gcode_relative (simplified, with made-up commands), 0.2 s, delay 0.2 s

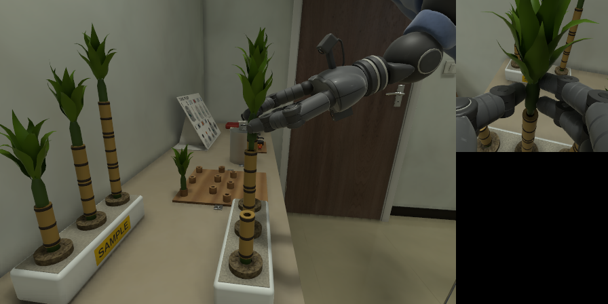R 808 168 276, 90 18 -40, 20 -98 1, 10, tips 0 -17 176, 15 15 178, -15 16 178. Base. Camera 796 566 344, 15 -94 -29, -99 -16 1

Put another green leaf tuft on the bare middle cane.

G91 G1 X0.4 Y0.2 Z-8.7 A0.0 B0.0 C0.0 S0.0
